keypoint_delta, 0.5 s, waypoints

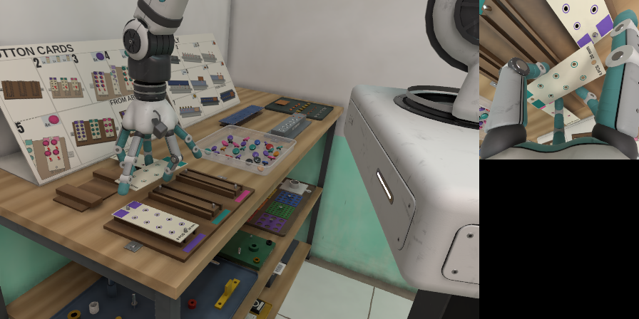R -153 328 651, 0 100 -1, -85 1 53, 63, tips 0 -39 147, 105 -34 136, 23 32 147, -23 32 147, -105 -34 135. Base. Camera 393, 3 41 91, 100 -8 0

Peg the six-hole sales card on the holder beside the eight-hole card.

R532500487499501545505501453t500502499i500500500m499497499r500497499l500500500
